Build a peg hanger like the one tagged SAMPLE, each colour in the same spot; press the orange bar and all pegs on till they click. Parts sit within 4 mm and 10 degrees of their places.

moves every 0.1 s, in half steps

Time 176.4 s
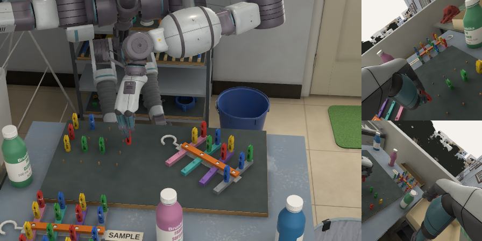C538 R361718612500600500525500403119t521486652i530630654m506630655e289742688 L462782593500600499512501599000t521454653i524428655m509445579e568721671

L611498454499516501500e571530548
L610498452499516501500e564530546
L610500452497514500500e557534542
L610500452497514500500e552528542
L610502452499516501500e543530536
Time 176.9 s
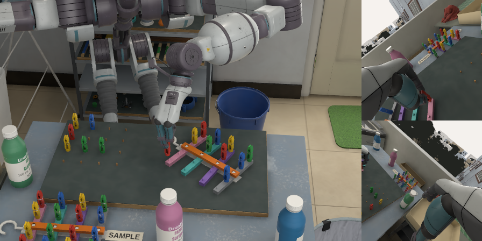C538 R362718612500600500525500403119t521486652i530630654m506630655e290742688 L492781580500600497527503596000t521454653i524428655m509444579e585730683

L610504452499516501500e538530533
Re500500500 L607504455497516500500e531530526
L600502456497514500500e522530517
L584504463497510500500e517522512
L564510474499508501500e511520509
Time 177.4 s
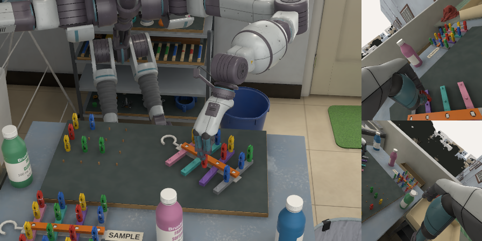C538 R362718612500600501525501403119t521486652i530630654m506630655e290742688 L518783568498600496539504592000t521454653i524428655m509444579e592737689

L538506482500506500500
L517502492499502499500
hold
hold
L499500501
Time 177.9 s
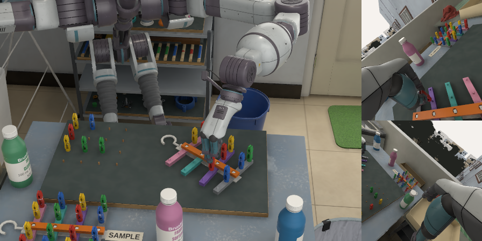C538 R361718612500600501525501403119t521486652i530630654m506630655e290742688 L522783566499600495541505591000t521454653i524428655m509444579e593739690

hold
hold
L499504504
L498506507500502503500
L500504506
L501506501
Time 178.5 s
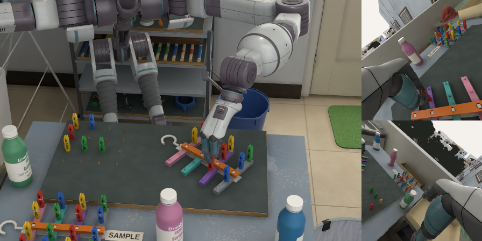C538 R362718612500600501525501403119t521486652i530630654m506630655e290742688 L521784567497600495542505591000t521454653i524428655m509444579e594740691

L500514500
L500520500
L500514500
hold
hold
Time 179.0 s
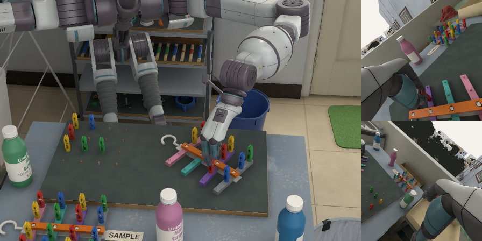C538 R361718612500600501525501403119t521486652i530630654m506630655e290742688 L521787568497600495542506591000t521454653i524428655m509444579e594742691

hold
L501508499t503480493i504521492
L501512499t504470487i506531486m500500501
L504522499t505466485i507534484
L506532497i506535483
